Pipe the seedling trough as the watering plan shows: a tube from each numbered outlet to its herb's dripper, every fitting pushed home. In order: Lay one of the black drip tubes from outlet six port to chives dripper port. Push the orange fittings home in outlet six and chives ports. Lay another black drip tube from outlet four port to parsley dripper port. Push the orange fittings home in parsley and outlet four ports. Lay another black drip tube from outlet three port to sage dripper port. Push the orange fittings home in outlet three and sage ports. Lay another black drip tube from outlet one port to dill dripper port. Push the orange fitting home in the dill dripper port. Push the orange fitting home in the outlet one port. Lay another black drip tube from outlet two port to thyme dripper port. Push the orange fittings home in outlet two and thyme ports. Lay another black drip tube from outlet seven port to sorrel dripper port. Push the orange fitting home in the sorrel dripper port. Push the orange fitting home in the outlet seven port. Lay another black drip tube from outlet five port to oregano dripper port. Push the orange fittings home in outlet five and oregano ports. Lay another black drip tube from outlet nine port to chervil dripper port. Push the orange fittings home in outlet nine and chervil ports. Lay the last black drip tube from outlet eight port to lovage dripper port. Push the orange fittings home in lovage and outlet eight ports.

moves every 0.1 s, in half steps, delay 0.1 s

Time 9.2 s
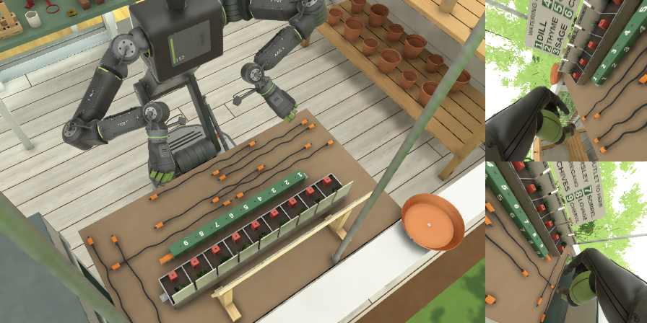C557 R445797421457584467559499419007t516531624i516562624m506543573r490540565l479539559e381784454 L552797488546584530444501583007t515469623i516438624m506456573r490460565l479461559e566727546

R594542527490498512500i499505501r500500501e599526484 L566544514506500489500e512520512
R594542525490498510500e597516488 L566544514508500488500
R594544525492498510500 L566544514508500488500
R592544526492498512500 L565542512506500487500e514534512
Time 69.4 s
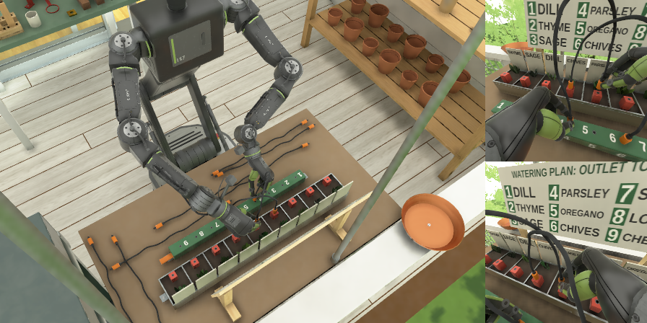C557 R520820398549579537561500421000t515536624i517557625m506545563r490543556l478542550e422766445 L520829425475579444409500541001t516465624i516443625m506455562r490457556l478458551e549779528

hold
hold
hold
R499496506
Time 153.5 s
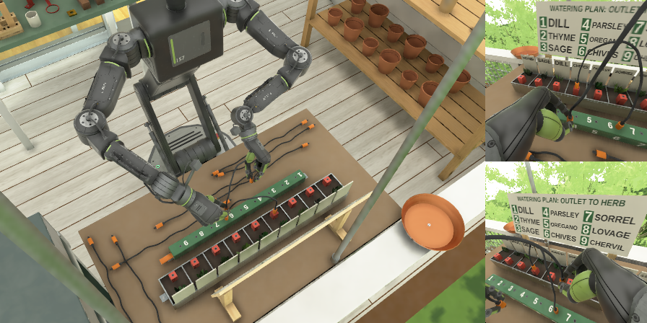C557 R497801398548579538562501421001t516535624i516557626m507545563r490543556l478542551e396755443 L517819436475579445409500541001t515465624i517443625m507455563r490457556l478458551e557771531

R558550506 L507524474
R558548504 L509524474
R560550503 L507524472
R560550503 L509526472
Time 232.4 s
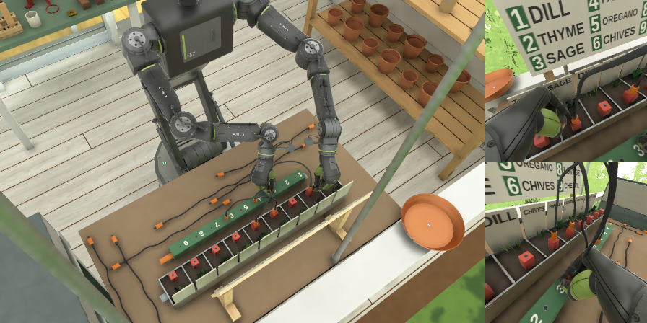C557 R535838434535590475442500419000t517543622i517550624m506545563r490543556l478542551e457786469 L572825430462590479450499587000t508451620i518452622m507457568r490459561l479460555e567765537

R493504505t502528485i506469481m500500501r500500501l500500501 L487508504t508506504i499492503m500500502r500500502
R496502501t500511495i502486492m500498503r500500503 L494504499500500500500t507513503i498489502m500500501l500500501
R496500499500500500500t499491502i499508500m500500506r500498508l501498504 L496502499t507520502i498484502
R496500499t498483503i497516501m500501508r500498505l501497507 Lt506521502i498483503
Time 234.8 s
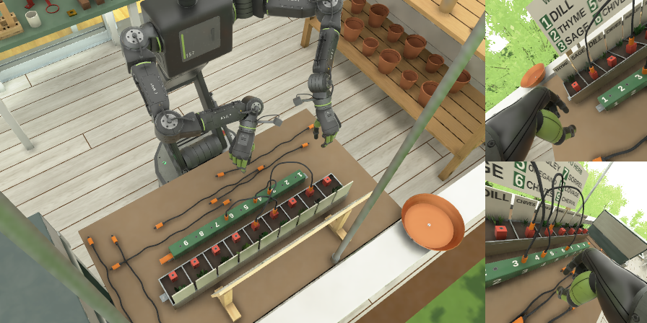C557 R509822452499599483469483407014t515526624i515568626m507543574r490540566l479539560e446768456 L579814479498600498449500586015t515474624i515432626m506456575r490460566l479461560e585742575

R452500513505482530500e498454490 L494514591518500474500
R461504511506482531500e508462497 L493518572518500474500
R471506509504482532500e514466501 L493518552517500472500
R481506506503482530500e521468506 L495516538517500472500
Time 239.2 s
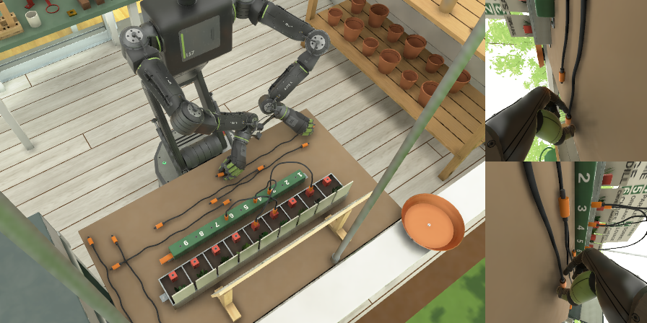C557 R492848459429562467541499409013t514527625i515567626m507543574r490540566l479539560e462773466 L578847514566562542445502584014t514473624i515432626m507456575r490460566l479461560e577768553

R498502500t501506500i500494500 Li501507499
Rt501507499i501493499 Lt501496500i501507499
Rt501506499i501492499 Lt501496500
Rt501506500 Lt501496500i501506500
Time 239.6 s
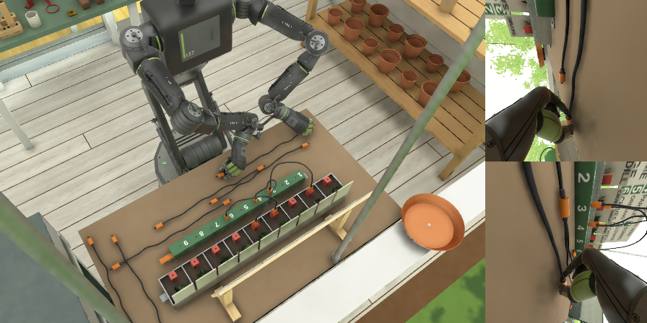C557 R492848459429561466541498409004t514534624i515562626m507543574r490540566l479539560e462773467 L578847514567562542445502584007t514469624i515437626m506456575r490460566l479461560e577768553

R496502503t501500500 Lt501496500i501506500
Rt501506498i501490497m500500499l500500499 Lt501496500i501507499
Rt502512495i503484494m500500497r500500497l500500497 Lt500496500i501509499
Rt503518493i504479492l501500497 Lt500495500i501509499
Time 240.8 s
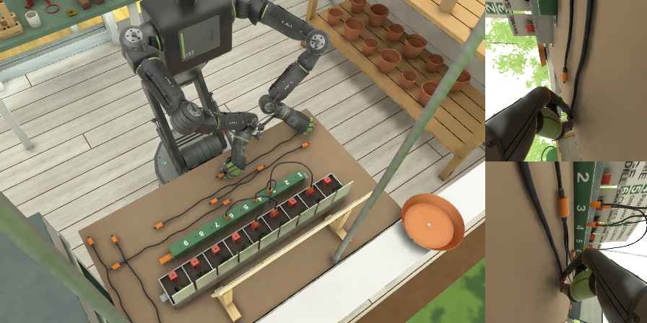C557 R492848459429561466541498409000t515537624i516560626m507544567r491540559l479540553e462773466 L579845514567561542445504583000t514463624i521441626m507456570r490460561l479460555e577768553

Ri503479492m500500497l500501499
Lm500500497r500499497l500499498
Rm500501498r500501499l500501499 L491514504
Lm500500497l500499498
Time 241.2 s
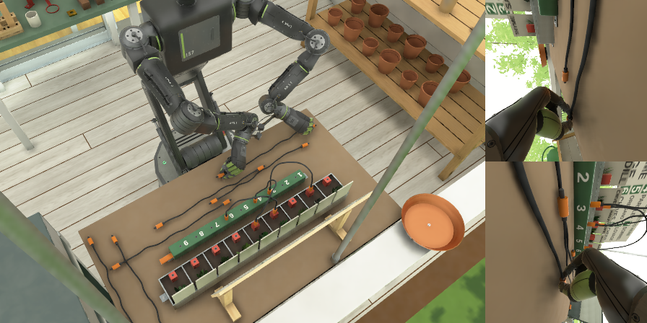C557 R492848459429561466541498409000t515536624i517560626m507544563r490541557l478541552e462773467 L579845513568560542445504583000t512463624i522442626m507456566r490459558l479459552e577768553

Lm500500497r499499498
R498502502504498497500r500502499l500501500 L491512504501502508500
R501492504508498488500 L488500502495502515500e508486511
R503482506512500477500 L484490501488502525500
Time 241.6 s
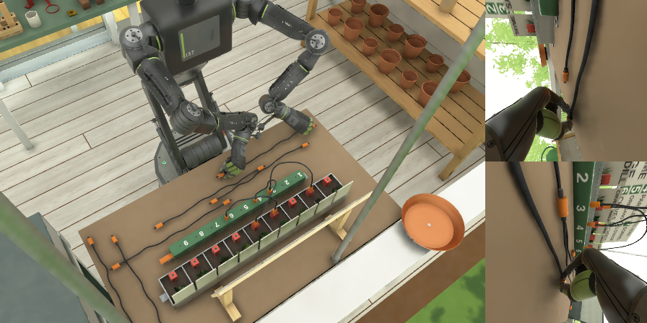C557 R492848459431565467542498409001t515536624i517559626m507545563r490543556l478542551e460772465 L578845513566564540445504583000t512463624i522442626m507456563r490458556l478459551e577766554

R505476507513500473500t502514495i501483493 L486484499485502529500
R508478509513500471500t502509498i500489496 L487480494483500530500
R508480509513500469500t502507498i500490497 L487480494483500528500t508489497i494513495m500499500r500498499
R508482509513500469500i501491497 L487482494482500526500t510494499i494508497
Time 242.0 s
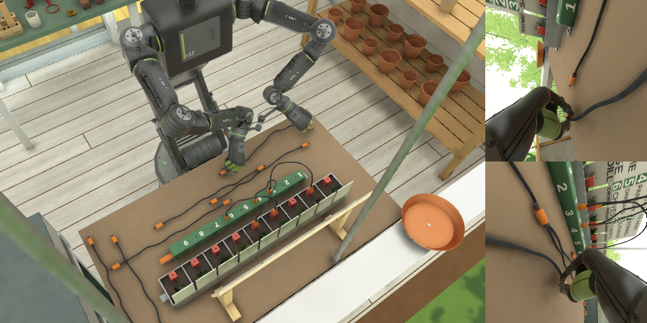C557 R495844461447581474541498409002t515535624i516559626m507545563r490543556l478542551e452768459 L575843512550581531445502584000t507461623i522444626m507456563r490458556l478459551e582761564

R508484509513500471500t501509497e468484479 L486482492482500526500t511494499r500499500
R507486507513500471500 L486484492483500528500
R507486507513500471500 L487484494483500528500t505489497i501510497
R507484507513500473500 L487484494484500523500t500489497e507488539
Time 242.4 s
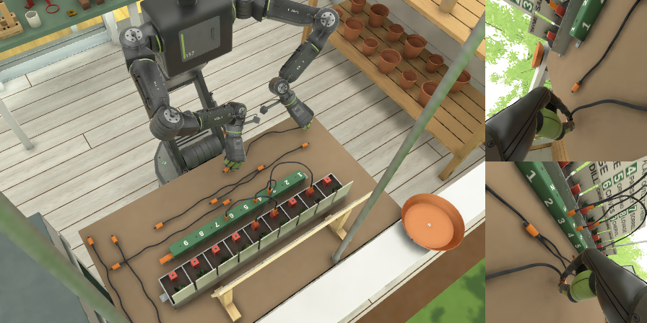C557 R498841463466593483541498409002t515535624i516559626m507545563r490543556l478542551e444766455 L571840510532593520445501583002t516466625i517442626m507455563r490457556l478458551e585759574

R505490505509500484500 L491488496488500514500t498489497e504488522
Le501494506
hold
Lt499490496i501511496
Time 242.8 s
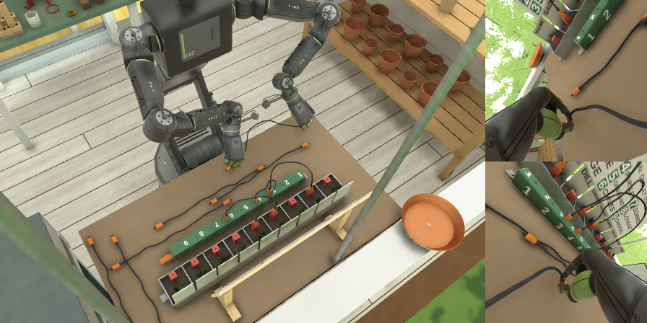C557 R499841464473595487541499409002t515535624i516559626m507545563r490543556l478542551e442765453 L570839509526595515445502583002t514465625i516442626m507455563r490457556l478458551e586757577

hold
R496498501
hold
hold
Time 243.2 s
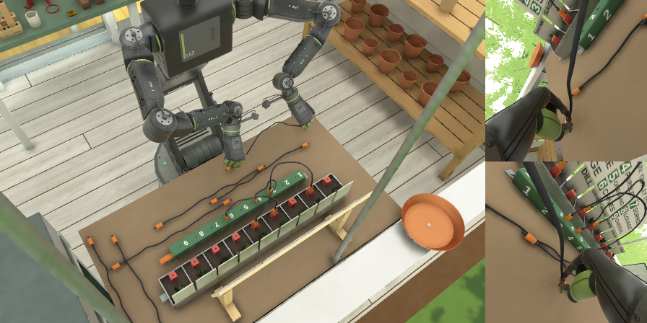C557 R499840464473595487541499409002t515535624i516559626m507545563r490543556l478542551e441765453 L570839509526595515445502583002t512466624i516443626m507455563r490457556l478458551e586757577

hold
hold
hold
hold
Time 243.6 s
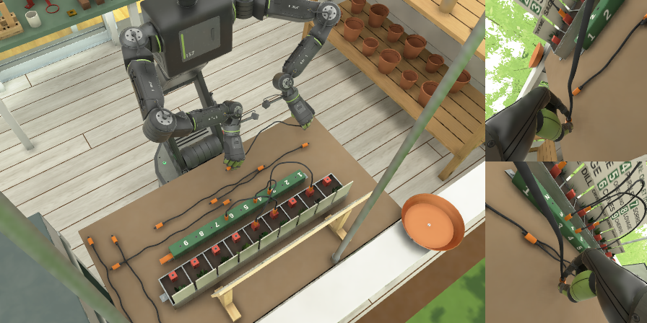C557 R499840463473595487541499409002t515535624i516559626m507545563r490543556l478542551e441765453 L570839509526595515445502583002t512466624i516443626m507455563r490457556l478458551e586757577

hold
R499492504502506487500t501511497i502490497 L489482486491490508500t500487497i502512496
R498484509506510475500t501514496i502487496 L480468469480482514500t501485495i503515494
R498482509507510470500t501514495i502486495 L475464464475480517500t501484495
R498484509507510470500 L473464464475480517500
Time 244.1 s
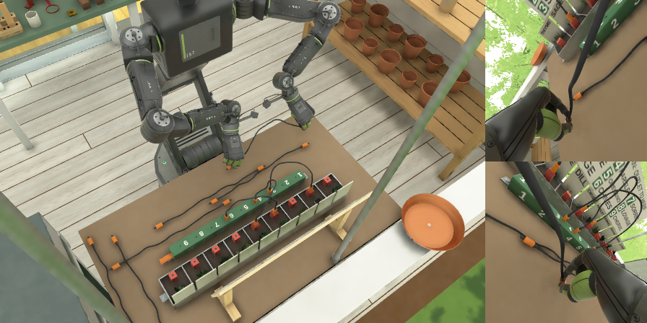C557 R499839465484598490536497407002t515535624i516559626m507545563r490543556l478542551e436766452 L568835505518598508438505578001t510465624i517443626m507455563r490457556l478458551e586757577

R498484511507510470500 L473464464477480518500
R500484510507510472500e468504494 L475466464477482518500
R500484510507512472500e471506495 L475466464475482517500i501514495
R500484510507512470500e469508496 L475466466475480517500
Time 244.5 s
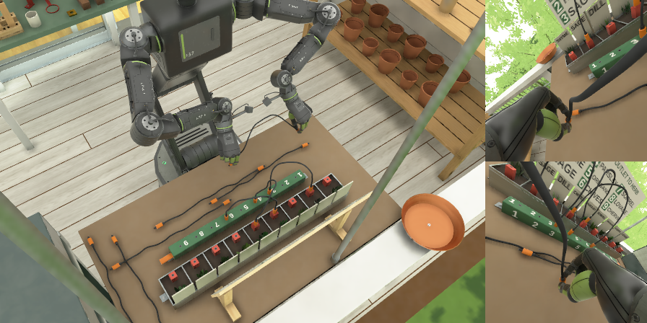C557 R500836467503600495529495404002t515535624i516559626m507545563r490543556l478542551e431767451 L562829497506600494427508568001t508465624i517444625m507455563r490457556l478458551e585757576

R498486511507510470500 L475466464475480517500
R500486510507510472500 L474468460475480517500
R500490510507510472500 L473470454477480516500
R502496512507510470500 L471472444477480516500e490508457
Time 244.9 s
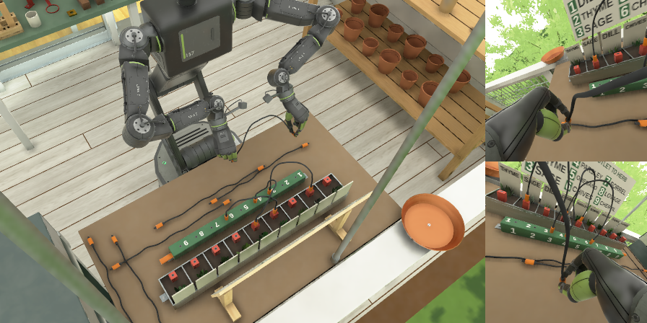C557 R502832469527596500518495402002t515535624i516559626m507545563r490543556l478542551e422771451 L556821487494596473415510553001t508465624i516443626m507455563r490457556l478458551e584760571

R502498512507510470500 L469476428475482517500e483510442
R502500512507510472500 L466478415475482517500
R504504509507510472500 L465482411477480518500
R506506509507510472500e483524509 L467484410477480516500t504483495i503517494
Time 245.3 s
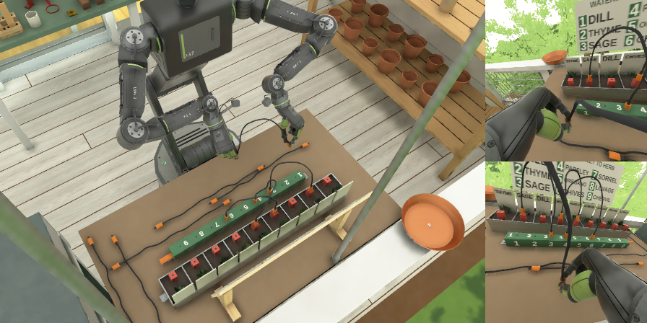C557 R503832471547588502510497401002t515535624i516559626m507545563r490543556l478542551e417777452 L549816469486588454408506538001t508465624i516443626m507455563r490457556l478458551e580764557

R505504507506510475500 L476488413480484514500t504480493i503520492
R507502503502508479500 L488492415484488511500t505478492i504522490e468514445
R508502499502504489500 L500500423489492506500t507475490i505524488e469510451
R507500495 L510502431t510473489i505526487e472504458
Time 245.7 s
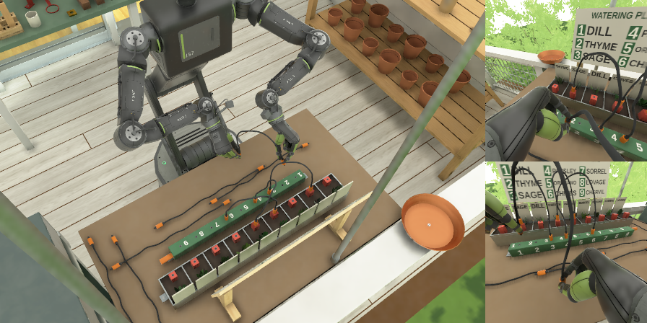C557 R506833472561579502503500400002t515535624i516559626m507545563r490543556l478542551e415781454 L544814449484579442404500527000t504464623i516446625m507455563r490457556l478458551e572767545

R509498492 L517506436t513471488i504525487e473502462
R508498490 L521508437t517474490i504524487e471504463
R508498490 L523508437t514486495i502510494e469504463
R506498489 L521508437e464502460
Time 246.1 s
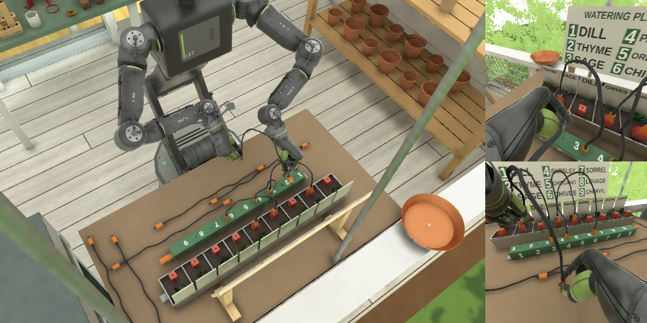C557 R508833470561579502503500400002t515535624i516559626m507545563r490543556l478542551e416780453 L548816434484579441404500526000t506450618i519461618m507455563r490457556l478458551e565768536

R508496488 L521506437t512486494i502510494
R508496490 L520506441
R505498495 L514504465
hold
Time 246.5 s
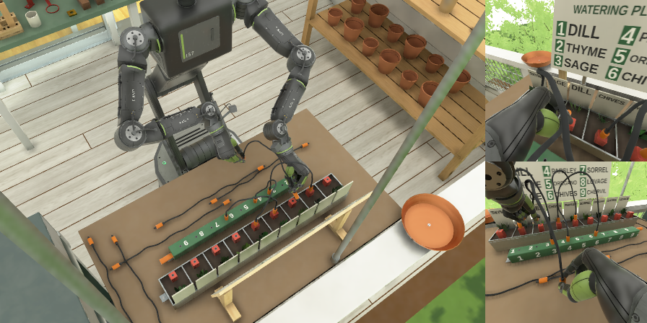C557 R509833468561579502503500400002t515535624i516559626m507545563r490543556l478542551e416780453 L551817421483579441404500526000t506450618i519461619m507455563r490457556l478458551e559769530

hold
hold
hold
hold
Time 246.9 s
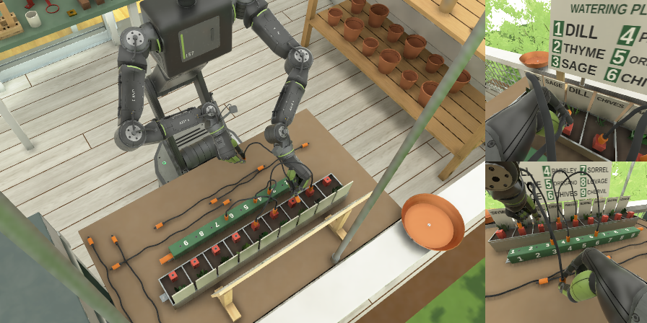C557 R509833467561579502503500400002t515535624i516559626m507545563r490543556l478542551e416779453 L552817420484579440404500526000t506450618i519461619m507455563r490457556l478458551e558769529

R500498502 L500500502
R501498504 L502500502
hold
hold
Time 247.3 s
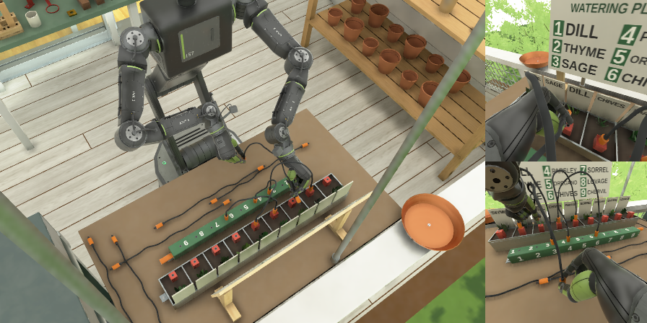C557 R509833467561579502503500400002t515535624i516559626m507545563r490543556l478542551e416780453 L552818420484579440404500526000t506450618i519461619m507455563r490457556l478458551e558769529

hold
R497496507 L490492532
R496494509 L481486564e541494537
R494492511 L480484577e544492543
R494492513 L477486575e538494540
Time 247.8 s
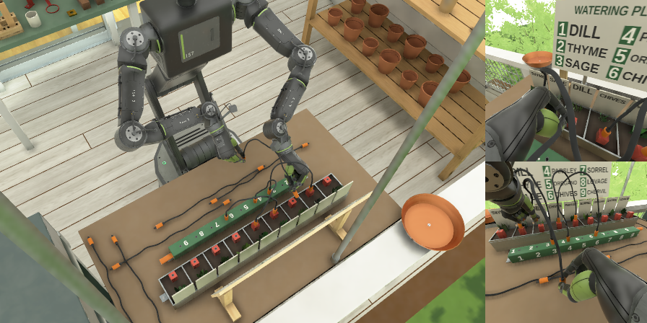C557 R509833468561579502503500400002t515535624i516559626m507545563r490543556l478542551e416780453 L550816428484579440404501526000t506450618i519461619m507455563r490457556l478458551e565768535

R494492511 L477488573e533496539
R494492509 L478488571e529496537
R491494508 L481490573
R491496506t500514496 L484494578502502500500
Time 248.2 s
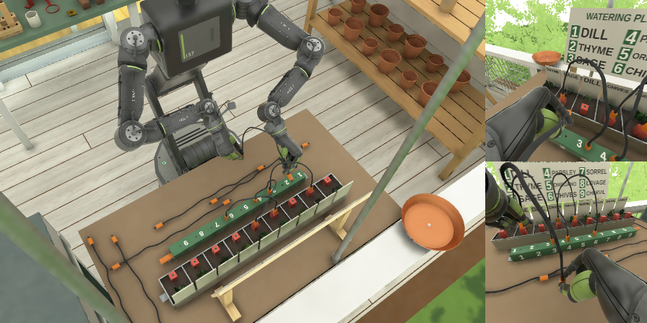C557 R508831470561579502503500400002t515535624i516559626m507545563r490543556l478542551e416780453 L546814442484579440404501526000t506450618i519461619m507455563r490457556l478458551e570767542

R488494502496494511500 L493500583511508494500
R486492501492488522500e506470489 L503508585520514488500e530480543
R483492495491486526500e508464488 L512514587523518484500e531476549
R482494493491484528500e506466489 L517520590525520483500e526480554
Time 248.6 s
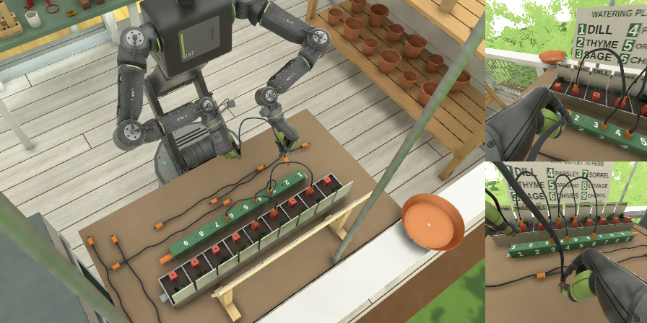C557 R505831470555584502507498400002t514535624i516559626m507545563r490543556l478542551e416777452 L545815460485583447405503532000t506450618i519461619m507455563r490457556l478458551e577766552

R482496491491484528500e508466490 L517524590525520483500e525482557
R484498491491486528500 L518524588525520483500e522482555
R484500491491486530500 L518522578525520483500e517484548
R486500490491484530500 L518522566525520481500e510488535
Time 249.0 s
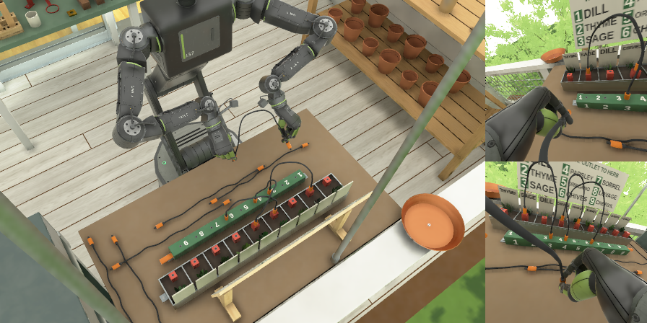C557 R500831468533594501521493403002t513535624i516559626m507545563r490543556l478542551e418768449 L550821482491594468413509548000t506450618i519461619m507455563r490457556l478458551e583761567

R488502490491484528500 L518522552525520481500e508484523
R488504490491486528500 L518520541525520483500e505486515
R490502492491486528500 L517518538525520483500
R491504494491486528500t503514495 L519522537525520483500t511488496i501507496
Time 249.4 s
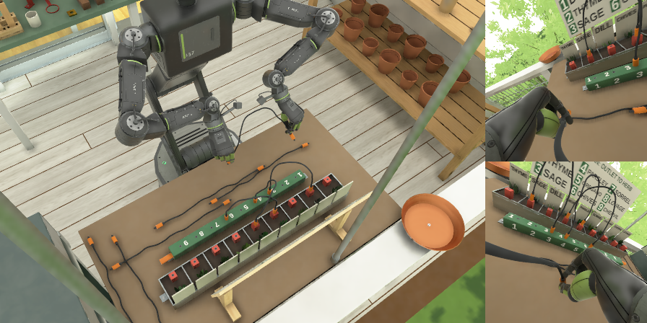C557 R497832466514599497533493406002t513535624i516559626m507545563r490543556l478542551e421764449 L554826493500599484421510561000t506450618i519461619m507455563r490457556l478458551e584759570

R490506492491486528500 L519522537525518481500t511496500i500500501m500500499
R492506491489484528500 L519520537525518481500t510500502i499497503
R492508491489484528500 L519522537523520484500i499498502
R491508494491486528500 L519524535523520484500t510498501e500492500
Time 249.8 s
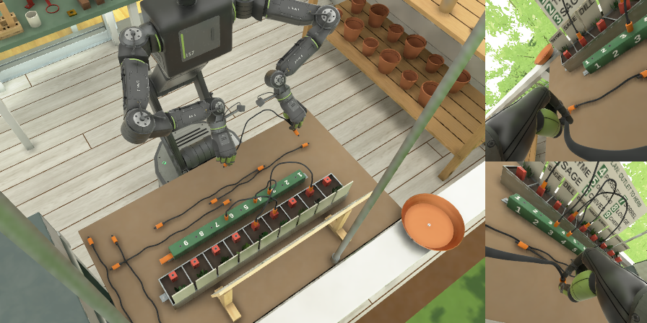C557 R495833463493599490545494411002t514535624i516559626m507545563r490543556l478542551e427761449 L559831501513599502433507574000t506451619i519460620m507455562r490457556l478458551e585757572

R491510494489488528500 L518524531523516482500i499500500
R489512494487490529500e542490509 L515520526521512482500t511496500
R489516494485496529500 L512518520515508483500i500501500m500500501
R488518492481500530500 L509516515513502483500
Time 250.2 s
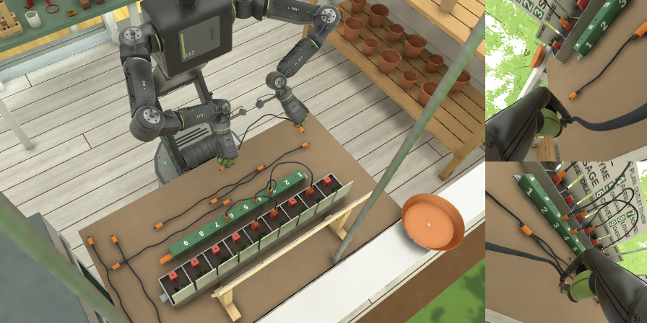C557 R492836461473594481554498416002t514535624i516559626m507545563r490543556l478542551e434759450 L564837509527595517443502582000t505452620i519459621m507455562r490457556l478458551e585757572

R486522492481500530500 L508516511511500484500
R487524494481500530500 L508518509511500484500
R487524494479500530500 L510518508511500484500t510495499
R486522492479500528500 L510516508511500484500
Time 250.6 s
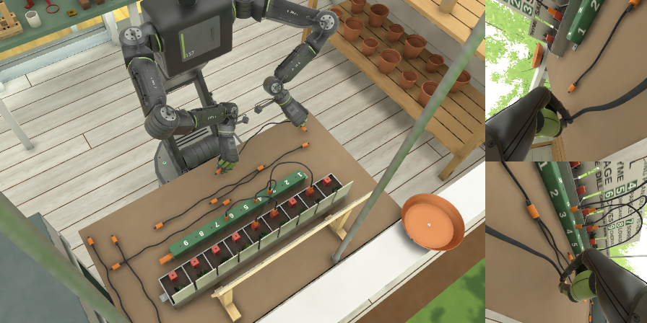C557 R489841459453582468555499416001t514535624i516559626m507545563r490543556l478542551e445762454 L567841511539589525444501583000t506453620i519459621m507455563r490457556l478458551e583759567

R486522492479500528500e546522528 L510516510511500484500
R487522494481500528500 L508516509509500484500
R489514498489500518500 L505510505506500489500
Rt503515495i503485495 L501502504t510494499i500503499
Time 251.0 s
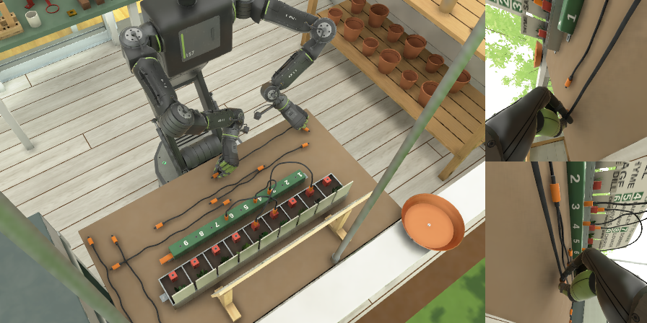C557 R486846457435562456555498417001t515535624i516559626m507545563r490543556l478542551e456768461 L570845513550581532444502583000t506453620i519459621m507455563r490457556l478458551e581763560

R493498497t502518493i503482493 Lt511491497i501505497
Rt502521492i504479492 Lt511488496i502508496
Rt502524490i504477490 L498498500t511485494i502511494
hold
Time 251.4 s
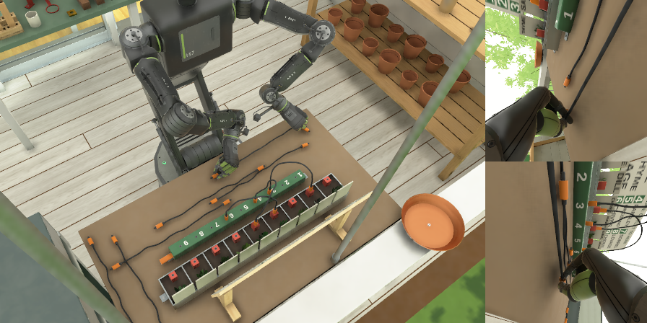C557 R486846457435561456555499417001t516536624i517559626m507545563r490543556l478542551e456768461 L570845513551580532444502583000t506452620i519459621m507455563r490457556l478458551e581763560

Ri501476489
Rt504523491i504477490
L498498500
hold
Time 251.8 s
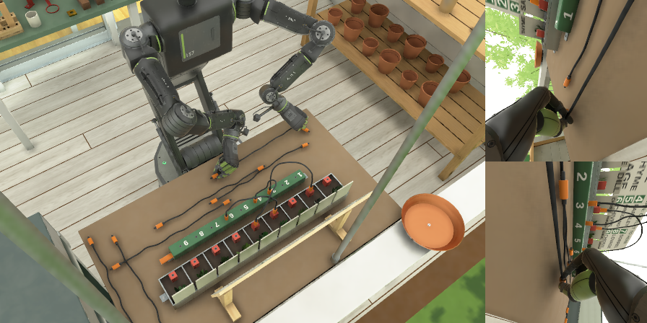C557 R486846457435561456555499417000t515536624i517558626m507545563r490543556l478542551e456768461 L570845513551580532444502583000t506452620i519460621m507455563r490457556l478458551e581763560

hold
hold
hold
Rt504520492i500479491 Lt510489496i501506496m500500501r500500501
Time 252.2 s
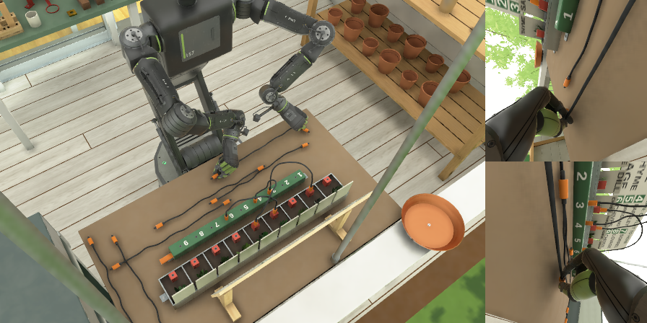C557 R486846457435562456555499417000t515537624i519559626m507545563r490543556l478542551e456768461 L570845513551580532444502583000t506452620i519460621m507455563r490457556l478458551e580763560

Rt504517493i500481492 Lt509503501i499492502m500501505r500500503l501501503
Rt505520492i502479491 Lt508517503i497478504m500500506r500502507l501503505
Rt504523490i504477490 Lt507521504i496473505m500502508r500502508l500502505
Rt503521492i501479491 Lt508520503i496472504m500501507r500502506
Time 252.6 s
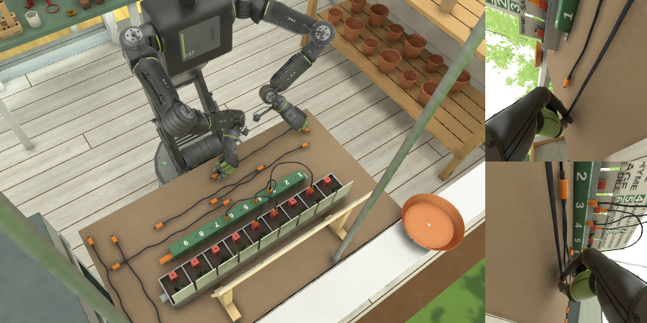C557 R486846457435562456555499417001t516536624i519558626m507545563r490543556l478542551e456768461 L570845513551580532444502583000t509456621i518455621m507456567r490458559l479460554e580763560

Rt503517494i496481492l500500499 Lt503510501i498489501r500501503l500500502
Rt505512496i497485494 Lt501503500i499498500r500500502
Rt506513496i499486495 Lr500500501l501500502
Ri502487496l501500500 Li500502500
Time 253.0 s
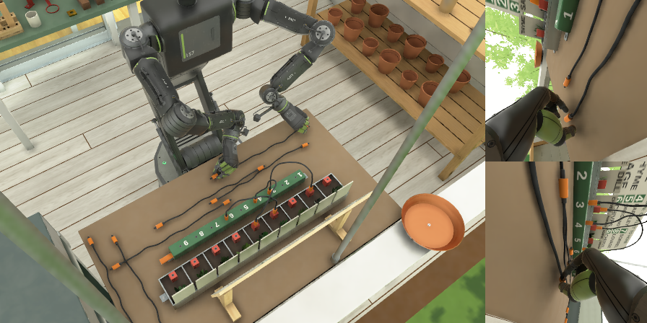C557 R485846457435561456555499417001t515536624i516558626m507545563r490543556l478542550e456768461 L570845513551580532444502583016t516475624i515431625m507457574r490460565l478461557e581763560

Rt502514495 Ll500500502
Ll500500501
hold
Rt499513496i502486495
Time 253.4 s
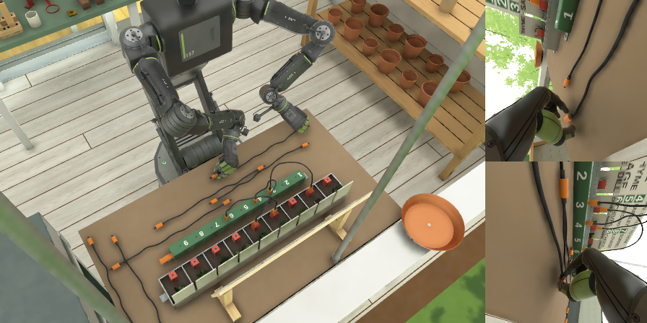C557 R485846457435562456555499417001t519536624i516559626m507545563r490544555l478542550e456768461 L570845513551580532444502583014t515474624i515432625m507457574r490460566l479461559e581763560

hold
hold
hold
L503490504503500495500
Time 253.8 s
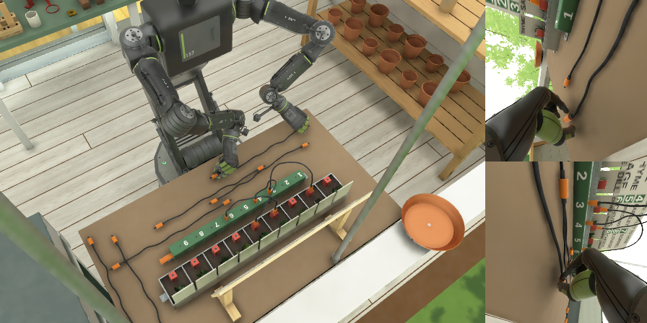C557 R485846457435562456555499417001t518536624i516559626m507545563r490544555l478542550e456768461 L570845513551580532444502583014t515474624i515432625m507457574r490460566l479461559e581763560

L509482506508500486500
Rt499513496 L511476506513500481500
L511474504515500481500
L509474504513500481500
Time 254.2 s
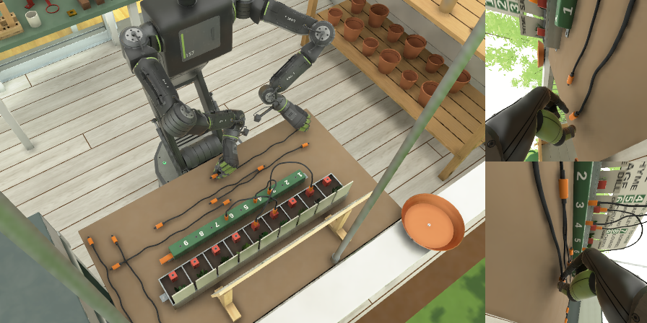C557 R485846457435562456555499417001t517536624i516559626m507545563r490544555l478542550e456768461 L573841514558572537444502583014t515474624i515432625m507457574r490460566l479461559e580762557

L509474504513500479500
L507480503509500484500
L502490502505500493500
hold
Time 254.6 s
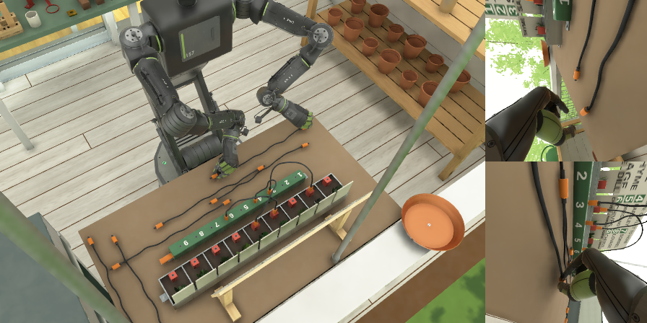C557 R485846457435562456555499417001t516536624i516559626m507545563r490544555l478542550e456768461 L575837515566562542445502583014t515474624i515432625m507457574r490460566l479461559e578762554

hold
Rt499513495
hold
L496498501
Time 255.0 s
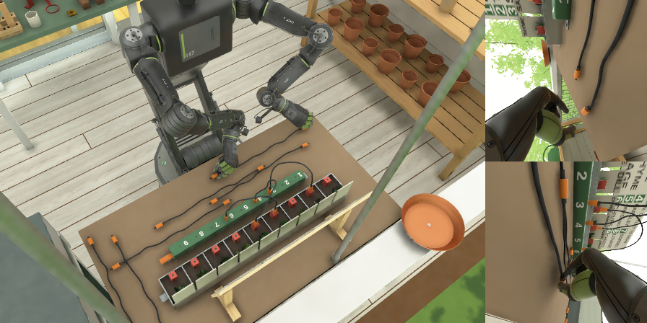C557 R485846457435562456555499417001t515536624i516559626m507545563r490544555l478542550e456768461 L575837515566561543445502583014t515474624i515432625m507457574r490460566l479461559e578762554

L494498499
hold
hold
L498500500500502500500
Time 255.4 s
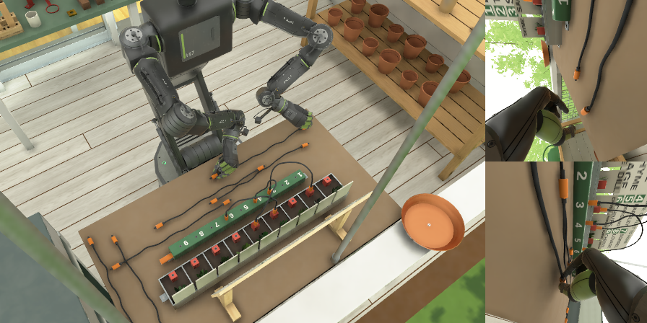C557 R485846457435562456555499417001t514536624i516559626m507545563r490544555l478542550e456768461 L575837515566561543445502583014t515474624i515432625m507457574r490460566l479461559e578762553

L492510499500516500500e499494496
L485520497500530500500e500500500
L484524493500536500500e504512513
L487526496500532500500e506520521
